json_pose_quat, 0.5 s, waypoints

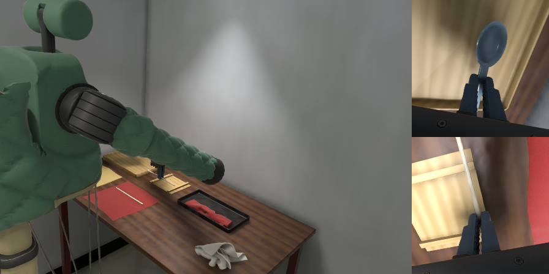R 706 175 68, 0 -1 -100, -100 1 0, 5. L 792 439 90, 21 -1 -98, 98 1 21, 9. Base. Camera -443 -1088 957, 71 60 -35, 67 -74 9
{"right": {"position": [0.706, 0.175, 0.068], "rotation": [0.002, 0.705, -0.709, 0.002], "gripper": 0.005}, "left": {"position": [0.792, 0.439, 0.090], "rotation": [0.077, 0.699, 0.707, 0.072], "gripper": 0.009}, "base": [0.000, 0.000, 0.000]}

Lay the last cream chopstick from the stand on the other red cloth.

{"right": {"position": [0.591, 0.200, 0.055], "rotation": [0.002, 0.709, -0.705, 0.002], "gripper": 0.006}, "left": {"gripper": 0.007}}
